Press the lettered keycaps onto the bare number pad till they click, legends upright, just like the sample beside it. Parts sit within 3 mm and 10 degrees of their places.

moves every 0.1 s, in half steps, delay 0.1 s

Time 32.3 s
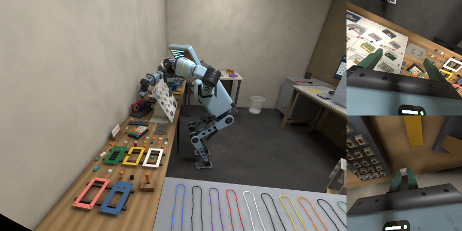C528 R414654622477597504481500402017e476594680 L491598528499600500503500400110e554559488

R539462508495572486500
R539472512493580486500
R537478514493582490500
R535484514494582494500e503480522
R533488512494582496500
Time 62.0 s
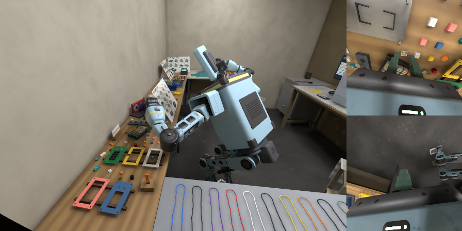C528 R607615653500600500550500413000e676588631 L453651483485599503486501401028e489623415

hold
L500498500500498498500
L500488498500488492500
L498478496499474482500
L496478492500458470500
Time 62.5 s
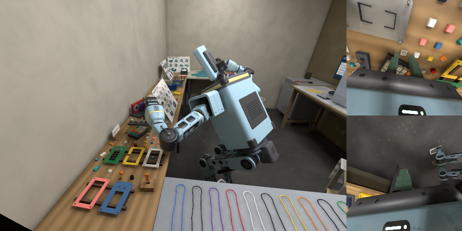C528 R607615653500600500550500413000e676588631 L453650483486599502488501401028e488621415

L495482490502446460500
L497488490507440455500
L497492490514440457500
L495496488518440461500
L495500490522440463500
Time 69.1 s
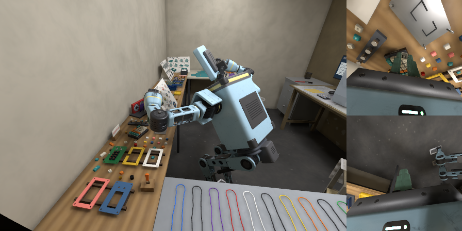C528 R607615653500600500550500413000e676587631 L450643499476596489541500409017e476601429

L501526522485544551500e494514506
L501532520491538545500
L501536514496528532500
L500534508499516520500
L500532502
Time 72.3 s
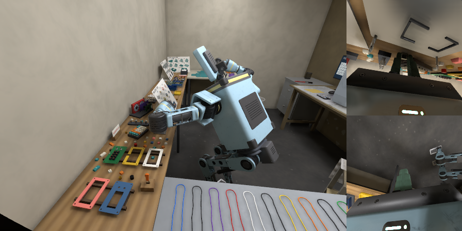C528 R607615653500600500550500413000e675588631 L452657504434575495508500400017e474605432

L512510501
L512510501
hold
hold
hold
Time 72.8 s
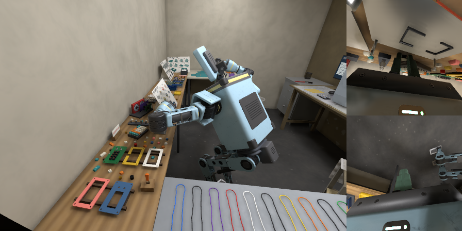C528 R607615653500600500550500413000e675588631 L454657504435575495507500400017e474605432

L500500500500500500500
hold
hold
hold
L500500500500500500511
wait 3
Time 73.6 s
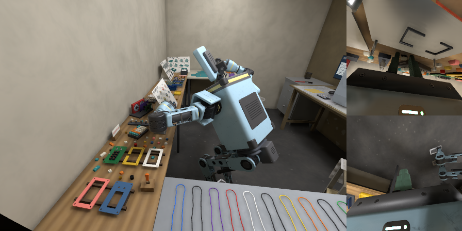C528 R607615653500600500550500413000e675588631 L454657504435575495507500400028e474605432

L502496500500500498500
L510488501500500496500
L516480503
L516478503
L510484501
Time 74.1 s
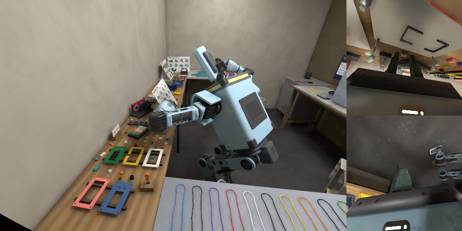C528 R607615653500600500550500413000e675588631 L456655504436577495507500400028e474604433

L504492500
hold
hold
L489484491502500494497
L475468481501498488497
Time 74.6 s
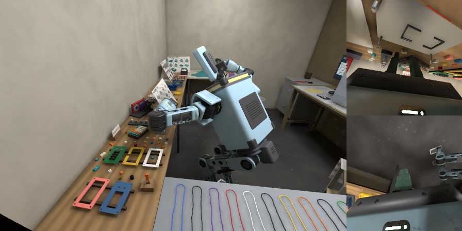C528 R607615653500600500550500413000e675588631 L457653505436577495507500400028e474604433

L455462479503494478500
L437462482502492470500
L428468496504490466500
L424476510504488464500
L426480528506486464500
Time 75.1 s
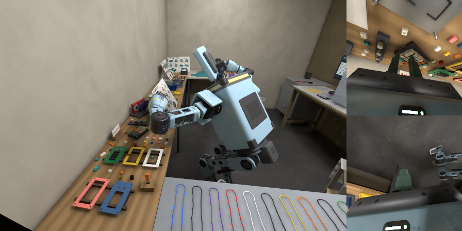C528 R607615653500600500550500413000e675588631 L444643500456589494513500401025e477602427

L428484544506482466500
L433492558506478470500e461478588
L436498568508476471500
L443512581509474475500
L451522593509468481500
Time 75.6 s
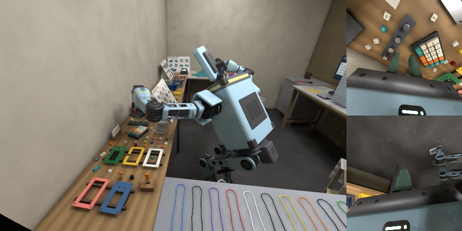C528 R607615653500600500550500413000e675588631 L425640514488599496530500405025e468596449

L465536588505470488500
L480546569502474494500
L493546545502482500500
L497536520500490502500
L498524506
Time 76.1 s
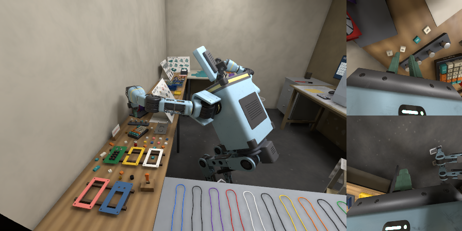C528 R607615653500600500550500413000e675588631 L417648533501600500551499414025e464596473

L500512502
L500506500
hold
hold
L502504500
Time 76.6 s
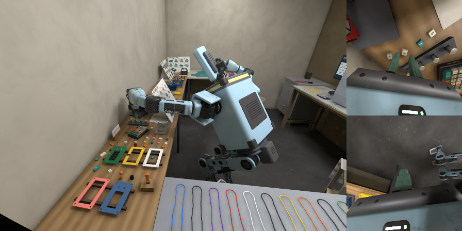C528 R607615653500600500550500413000e675588631 L417652535500600500553500415025e464597474

L502516500500502500500
L502530498500504500500
L502534498
L502528500
L500518500
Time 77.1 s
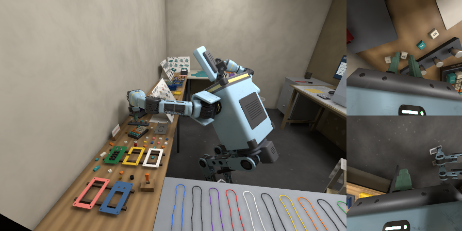C528 R607615653500600500550500413000e675588631 L417658535500600500552500414025e463599474

L500508500
hold
L500506500500500500500
hold
hold
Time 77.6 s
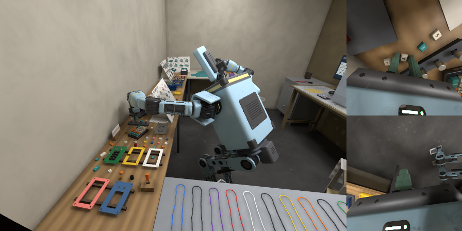C528 R607615653500600500550500413000e675588631 L417659535500600500552500414025e463600473

L500506500500500500475
hold
L500506498
hold
L500498498
L500484498
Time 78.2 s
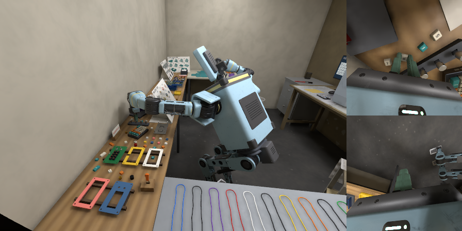C528 R607615653500600500550500413000e675588631 L417659535500600501552501414017e463600473

L502460494500502498500e502494492
L505438484502510496500
L516432461502522494500
L536434436504536492500
L562450420503546490500
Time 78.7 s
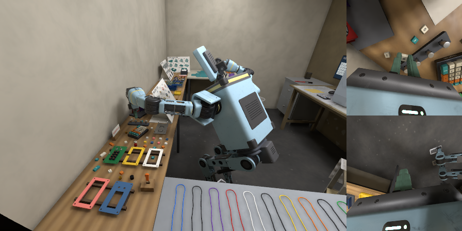C528 R607615653500600500550500413000e675588631 L419648531502600501544500410017e464597468

L581468419502550492500
L596484428500548494500
L607496440500544494500
L614504455500540496500
L620508467500538500500
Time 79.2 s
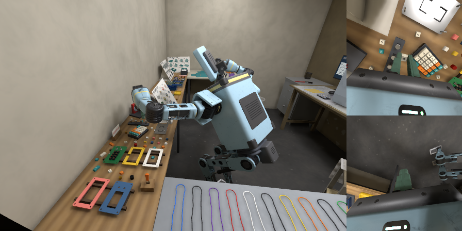C528 R607615653500600500550500413000e675588631 L442640511507600501502501400017e470597441

L623510481500534502500
L624514495500530502500
L623520511500528504500e500508496
L620526525502524506500e489500519
L602532530502518504500e482496533
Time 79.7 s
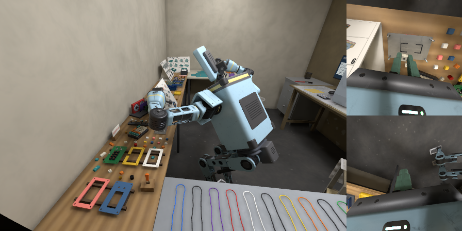C528 R607615653500600500550500413000e675588631 L475644507503600499471500404017e475600431

L572538528502512502500
L541540520
L517532511
L504520504
L500510500
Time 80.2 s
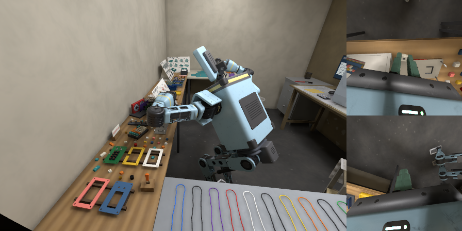C528 R607615653500600500550500413000e675588631 L491653513500600500462500408017e471600438

hold
L500502500
hold
hold
hold
L500514500
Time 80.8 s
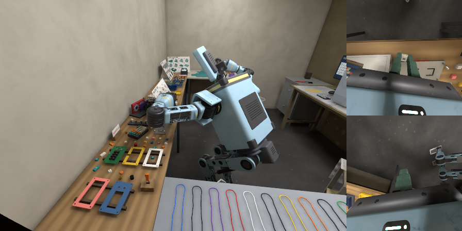C528 R607615653500600500550500413000e675588631 L491654513500600500462500408017e471600438

L500526500
L500524500
L500514500
L500508500
hold
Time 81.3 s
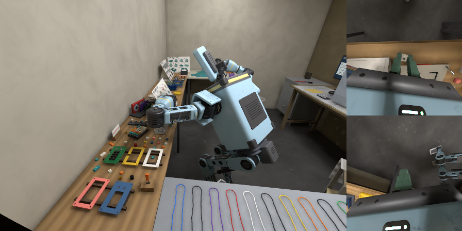C528 R607615653500600500550500413000e675588631 L491659513500600500462500408017e471601438

L500502500
hold
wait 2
L500500500500500500510
L500500500500500500509
hold
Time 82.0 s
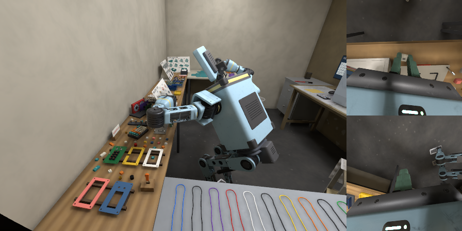C528 R607615653500600500550500413000e675588631 L491660513500600500462500408021e471602439

hold
L500494500
L500482500
L496468496500508502500
L487460491502520504500
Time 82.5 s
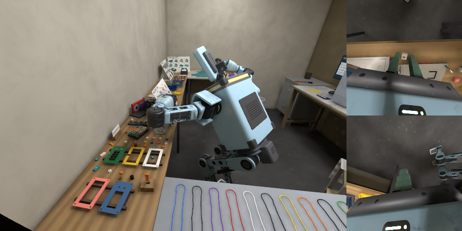C528 R607615653500600500550500413000e675588631 L491657513500600500461500408026e471601438

L471458484504540504500
L453458477504564506500
L442464475506578506500
L439470481506582504500
L437476488504582502500
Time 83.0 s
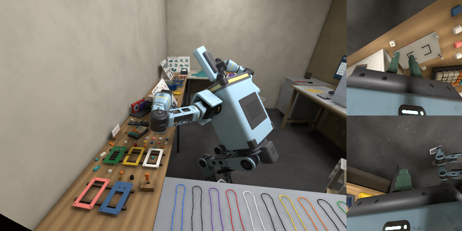C528 R607615653500600500550500413000e675588631 L480646507497600506420501440026e476601429

L434480494502582502500
L430484498500584502500
L430486502498584502500
L430488506496584502500e482492527
L429490512494584502500e476490537
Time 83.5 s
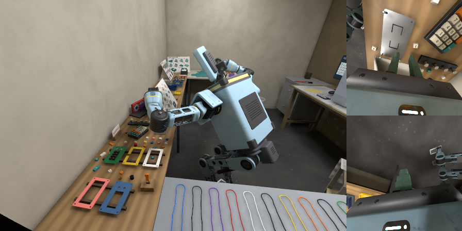C528 R607615653500600500550500413000e675588631 L461641506501600507401500516026e477601428

L427494518492584504500e473488548
L427496524492582506500
L428500528492582508500
L428502532493582512500
L428504536493582516500
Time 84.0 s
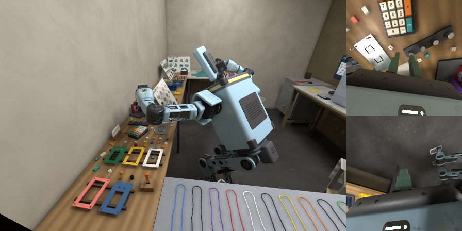C528 R607615653500600500550500413000e675588631 L441639512499600499442500581026e470598441

L428506540493580520500e485496545
L431510546495580522500e488502539
L433516552499578524500e490504533
L433520558504576528500
L438526564508574530500
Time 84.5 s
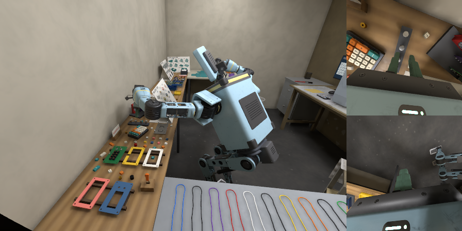C528 R607615653500600500550500413000e675588631 L422642525479598503513500599026e466596453

L445528561512568529500
L457530553511554525500
L470528542511538519500
L484526529509522512500
L491518517506512506500
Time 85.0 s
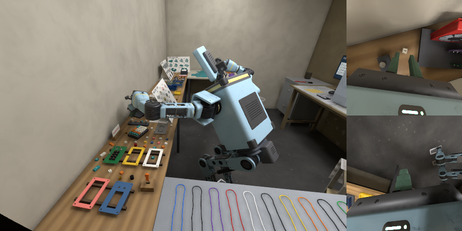C528 R607615653500600500550500413000e675588631 L410649538465590525559500581026e465599456

L496510508
L498504504
L500502502
hold
hold
L494516502500498500500
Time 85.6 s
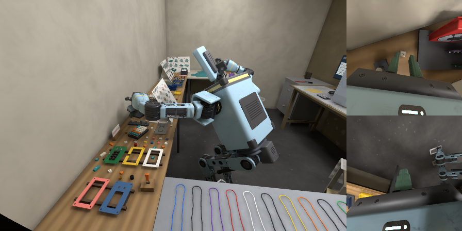C528 R607615653500600500550500413000e675588631 L409651540465589528562500579026e465601457

L488532503
L488534505500498502500e497520510
L490526505e497516510
L496518504500500500500
L498506502
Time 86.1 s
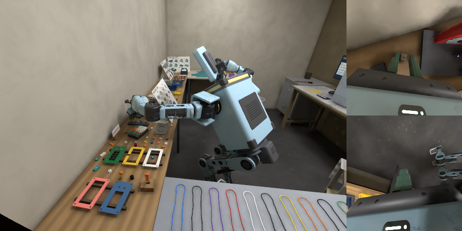C528 R607615653500600500550500413000e675589631 L407657541464589528561500580026e464604459

hold
hold
L500508500500500500474
hold
hold
hold
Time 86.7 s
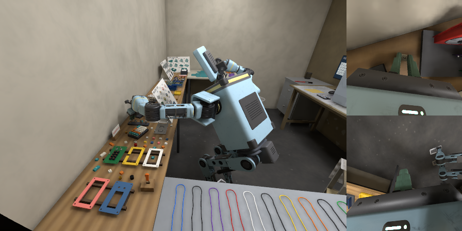C528 R607615653500600500550500413000e675588631 L407658541463589528561500579017e464604459

L500498498
L504484494
L513462485
L524444469500496500500
L539440448500488500500
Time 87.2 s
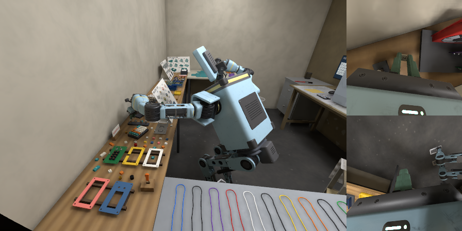C528 R607615653500600500550500413000e675588631 L408653539463589528560500580017e465602457

L558444427500476500500
L571454414500462500500
L577466409500448498500
L579478413498438498500
L581488419498434498500
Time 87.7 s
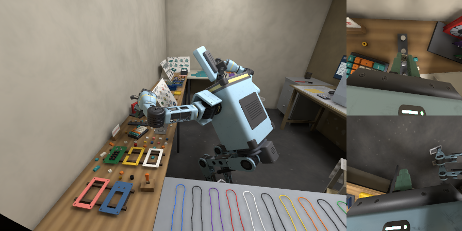C528 R607615653500600500550500413000e675588631 L426640517456588515530499595017e471600437

L582494423498428498500
L580500427498424498500e505508486
L580504431498422498500e500506496
L580506435498420498500e498502498
L567506448498432498500e500498502
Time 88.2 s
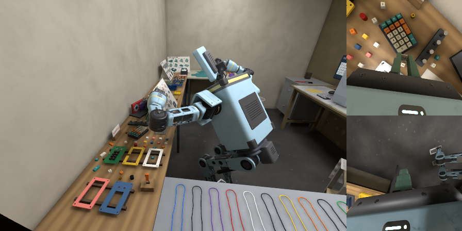C528 R607615653500600500550500413000e675589631 L446639499456589486469499595017e475602430

L546506465498452498500
L533506476498466498500
Re500500498 L527506482500470500500e502482500
L527504482500472500500e506474498
L529502478500468500500e508472496
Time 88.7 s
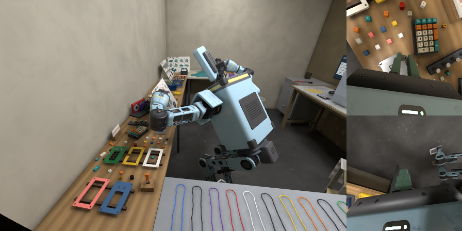C528 R607615653500600500550500413000e675588631 L459641489467589468429500571017e475600430

L537506476500460500500e506478496
L546510471500450500500e508480494
L552510467500442500500e510482491
L560514466500434498500e509494489
L566520466500428498500e513506479
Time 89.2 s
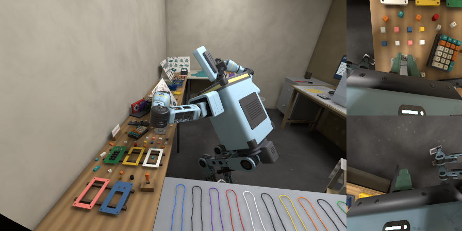C528 R607615653500600500550500413000e675588631 L472643481485589458405499532017e477595428

L556526471498436500500e511522479
L541532482498452500500e507534484
L525534491498470498500e502528492
L510528497e500516496
L502518500e500508496
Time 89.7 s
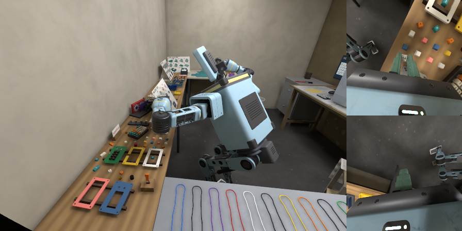C528 R607615653500600500550500413000e675588631 L483651476506589455401500487017e479600424

L500508500e502502496
Le500500498
L498500500
hold
hold
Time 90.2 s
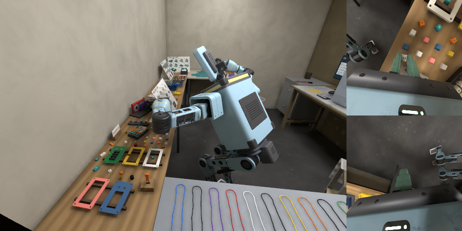C528 R607615653500600500550500413000e676588631 L483653476506589455401500488017e479601424

L500514500
L500526500500500502500
L500524500
L500516500
L500508500
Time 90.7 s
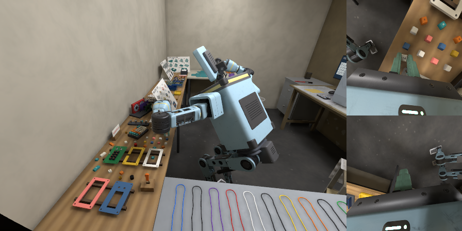C528 R607615653500600500550500413000e675588631 L483658476505589455401499487017e479601424

hold
hold
L500500500500500500510
L500500500500500500509
hold
hold
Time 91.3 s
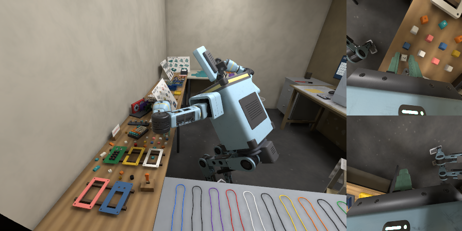C528 R607615653500600500550500413000e675588631 L483658476505589455401499487026e479601424

L500498500
L500488500
L500476500
L494466502502496500500
L486462505504494500500e506500496
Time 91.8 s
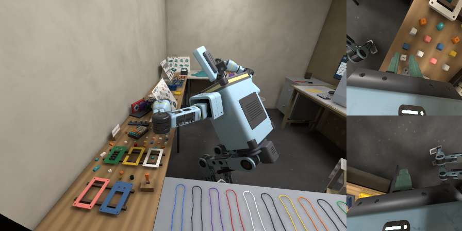C528 R607615653500600500550500413000e675588631 L483655476505589455401499487026e479601424

L471458512506486500500e504460500
L443452525506470502500e503396518
L422454541506456504500e501370544
L413466557506452504500e492390567
L414478567504450502500
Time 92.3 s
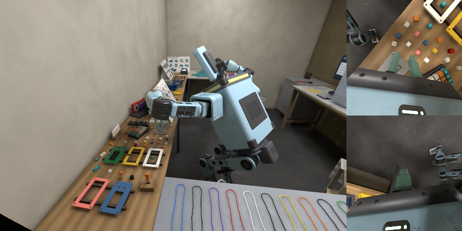C528 R607615653500600500550500413000e675588631 L469643483515592463408500461026e480584428

L416488573502448502500
L422496579502446504500
L427502584502444504500
L433508586502444504500
L439512588504444508500e479514579
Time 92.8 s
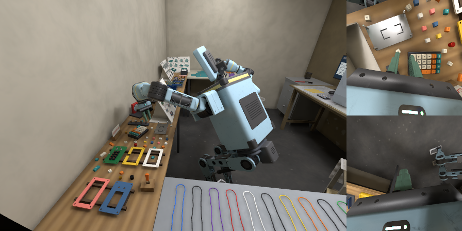C528 R607615653500600500550500413000e676588631 L448640505530592477439500421026e474570454

L449518589507442512500
L461526590507440516500
L475532584505446520500e492516535
L492536565505458524500e493512512
L502536542503470520500
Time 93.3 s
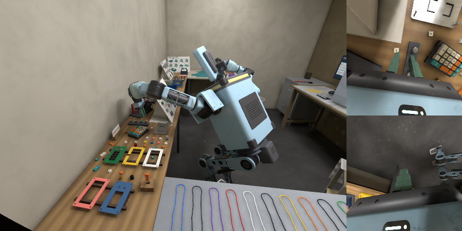C528 R607615653500600500550500413000e675588631 L437646528524597496486500401026e470573472

L507530522503482514500
L506522508
L502512502500498502500
L500506500
hold
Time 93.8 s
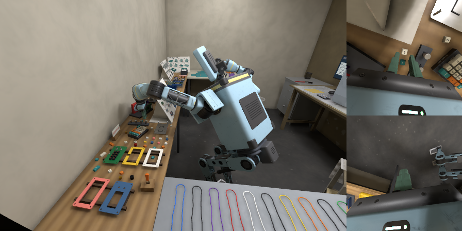C528 R607615653500600500550500413000e676588631 L438652533516599500498500400026e470574473

hold
L504518500
L508532500
L508536498
L504528498
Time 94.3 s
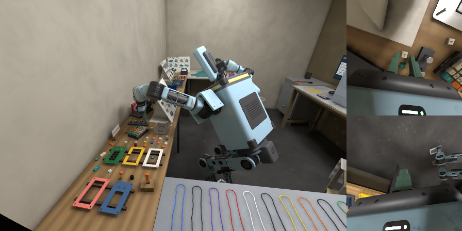C528 R607615653500600500550500413000e676588631 L439656533516599499497500400026e469575473

L502516500
L502508500
hold
hold
L502502500500500500474
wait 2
